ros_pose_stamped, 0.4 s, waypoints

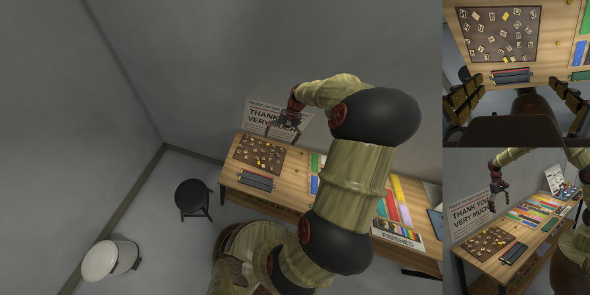R 599 27 287, -17 1 -99, -15 -99 1, 132. Base. Camera 46 210 956, 53 14 -84, 26 -96 0
pose: {position: {x: 0.5994, y: 0.0271, z: 0.2870}, orientation: {x: 0.994, y: -0.073, z: -0.084, w: 0.000}}
gripper: {position: 0.1319}
base: {forward: 0.0000, left: 0.0000, turn_left: 0.000}

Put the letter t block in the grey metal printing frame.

pose: {position: {x: 0.6500, y: 0.0995, z: 0.2796}, orientation: {x: 0.991, y: -0.088, z: -0.101, w: -0.007}}
gripper: {position: 0.1320}
base: {forward: 0.0002, left: 0.0001, turn_left: 0.000}
